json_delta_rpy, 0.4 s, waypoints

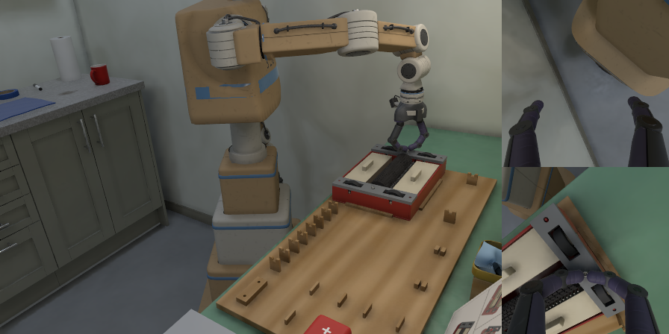R 477 -143 890, 0 0 -100, 93 37 0, 3, tips 0 -10 130, 0 10 130. L 47 333 463, 8 0 -100, -76 -65 -6, 126, tips 0 75 146, 0 -74 147. Base. Camera 194 -1277 1409, -13 89 -43, 99 10 -9

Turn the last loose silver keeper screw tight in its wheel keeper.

{"right": {"position": {"x": 0.4, "y": -0.1, "z": -1.2}, "rotation": {"roll": -0.1, "pitch": -0.3, "yaw": -29.0}, "grip": 0.00, "thumb": {"thumb_x": 0.0, "thumb_y": 12.9, "thumb_z": -8.9}, "index": {"index_x": 0.0, "index_y": -21.1, "index_z": -15.9}}, "left": {"position": {"x": -0.1, "y": -0.1, "z": 0.1}, "thumb": {"thumb_x": 0.0, "thumb_y": 0.1, "thumb_z": 0.0}, "index": {"index_x": 0.0, "index_y": -0.1, "index_z": 0.0}}}
